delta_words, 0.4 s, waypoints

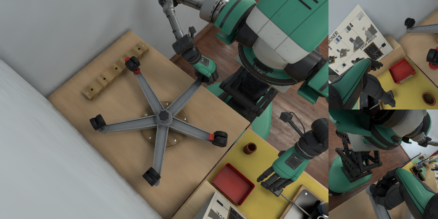R 157 907 532, -1 100 -4, 97 0 -23, 41, tips 16 17 124, 21 74 125, 4 73 125, -12 73 122, -28 68 109. L 343 818 120, 0 100 0, 69 0 73, 96, tips 15 12 123, 21 -106 124, 4 -106 125, -13 -107 122, -28 -104 102. Base. Camera 1038, -2 92 38, 100 2 0

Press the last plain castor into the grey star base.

R left 1 up 2 near 1 tipaway 0 close 5t500499500i500500500m500500500r500500500 L down 1 B500500500
